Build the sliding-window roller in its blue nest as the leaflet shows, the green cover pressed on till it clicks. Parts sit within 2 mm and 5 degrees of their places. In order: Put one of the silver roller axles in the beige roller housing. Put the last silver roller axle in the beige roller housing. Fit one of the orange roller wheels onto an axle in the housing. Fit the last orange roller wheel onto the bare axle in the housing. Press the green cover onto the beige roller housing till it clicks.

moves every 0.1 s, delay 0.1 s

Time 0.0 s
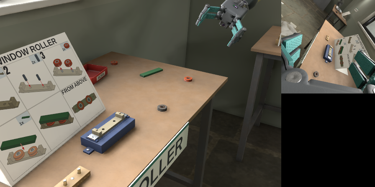C527 R561559477441532426422456544112e695496567

hold
B500500505
B500500518
R499500499 B500500535
B500500549
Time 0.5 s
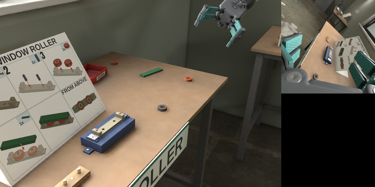C527 R557559471445532423420456540112e686496569

R498501498 B500500559
R499500498 B500500564
B500500565
B500500559
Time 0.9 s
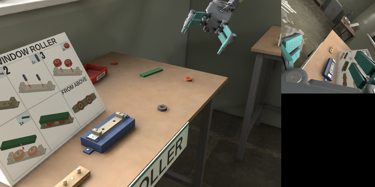C527 R545560449460532414413456524112e654496570

B500500548
B500500535
R501500501 B500500518
hold
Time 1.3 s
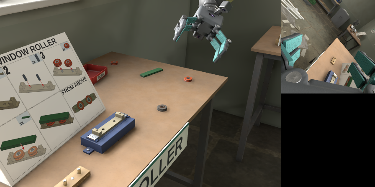C527 R541560436470532410411456514112e636496567

R501499501
hold
hold
hold
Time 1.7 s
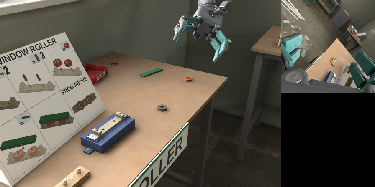C527 R541559436470532410411456514112e636496567

hold
hold
R498500499
R494500499500501499500
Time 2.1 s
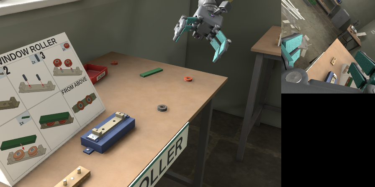C527 R541559436470532410411456514112e636496567

R489501499500503499500
R483502498501504499500
R478502498501505498500
R473502498500507498500
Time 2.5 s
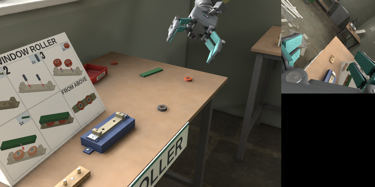C527 R534560436466533412411458519112e631495565

R469503497500508497500
R464504497501509497500
R461505495501510497500e474495485
R458507494501511496500e472496484
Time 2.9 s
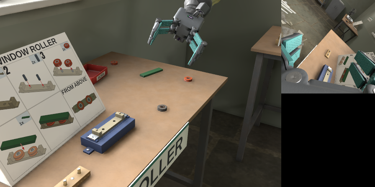C527 R519562434456536417412462530112e621494560

R456508494502512496500
R454508493502513495500
R453509492501513495500
R453511490501513495500
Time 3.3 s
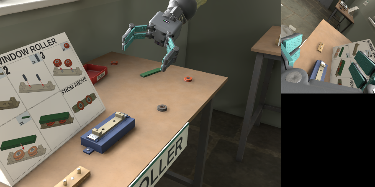C527 R499566431446541427416468544112e607493551

R453513488501514494500
R453514486501515494500e462509475
R455515484502515494500e462512474
R458517483502514493500e463513473
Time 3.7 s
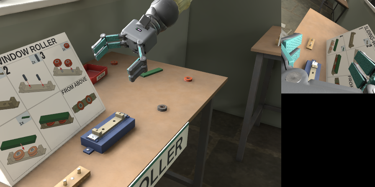C527 R478572426436548440424475560112e591495539

R462518481501514492500e464514471
R465519479501514492500e465516470
R469520477502513492500e466517469
R473519475502513492500e468517468
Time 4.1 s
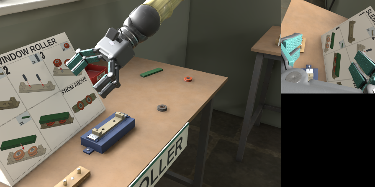C527 R462580417433558454434483574112e576500524

R477521474501513491500e470517467
R481521473501512491500e472517466
R485521472501511491500e475517467
R489520472501510491500e477516467
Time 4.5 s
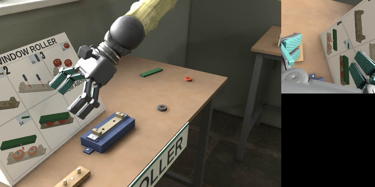C527 R454589405435568466446490584112e563507510

R492520472501509491500e479515467
R496519472501508492500e482514468
R499517473501507492500e485513471
R501515475501507492500e486513472
